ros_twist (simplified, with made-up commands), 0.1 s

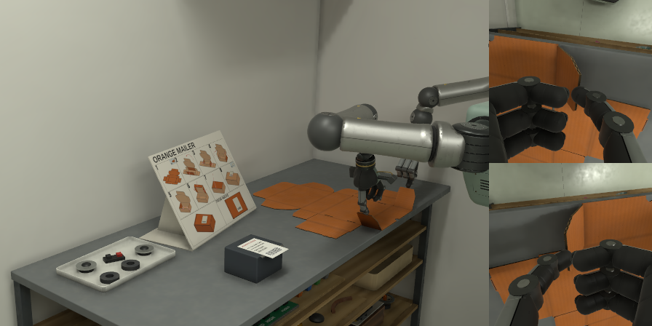R 489 -245 85, -2 25 -97, -13 96 25, 0, tips 0 -6 148, 23 11 108, 0 11 109, -23 11 108. L 441 85 85, 3 -24 -97, -13 96 -25, 4, tips 0 10 149, 23 -11 109, 0 -11 108, -23 -11 109. Base. Camera -544 1649 721, 67 -69 -27, -71 -70 2

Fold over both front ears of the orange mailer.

right_twist: {linear: {x: 0.004, y: 0.007, z: 0.006}, angular: {x: -0.04, y: 0.00, z: 0.01}}
right_gripper: {position: 0.000}
right_thumb: {thumb_x: 0.000, thumb_y: 0.023, thumb_z: -0.015}
right_index: {index_x: 0.000, index_y: 0.000, index_z: 0.000}
right_middle: {middle_x: 0.000, middle_y: 0.000, middle_z: 0.000}
right_ring: {ring_x: 0.000, ring_y: 0.000, ring_z: 0.000}
left_twist: {linear: {x: 0.005, y: -0.006, z: 0.002}, angular: {x: 0.00, y: 0.00, z: 0.00}}
left_gripper: {position: 0.000}
left_thumb: {thumb_x: 0.000, thumb_y: -0.023, thumb_z: -0.016}
left_index: {index_x: 0.000, index_y: 0.000, index_z: 0.000}
left_middle: {middle_x: 0.000, middle_y: 0.000, middle_z: 0.000}
left_ring: {ring_x: 0.000, ring_y: 0.000, ring_z: 0.000}
cmd_vel: {linear: {x: 0.000, y: 0.000}, angular: {z: 0.00}}
